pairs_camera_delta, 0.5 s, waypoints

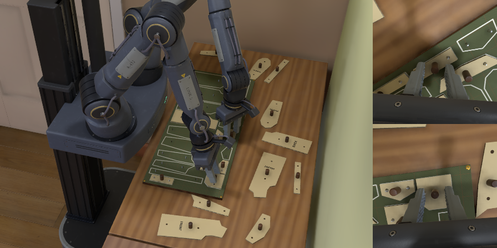R 87 157 1667, 27 76 59, -31 65 -69, 30. L 152 25 1808, 0 73 69, -80 41 -43, 30. Base. Camera 1294, 0 -73 -68

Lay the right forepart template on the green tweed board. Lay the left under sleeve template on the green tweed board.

R: position x=-4 y=-12 z=-37 rotation rx=+1.7 ry=+11.4 rz=+14.5 | L: position x=+21 y=-4 z=-48 rotation rx=-1.3 ry=-0.7 rz=-1.8 | base forward=+0 left=+0 turn_left=+0.0
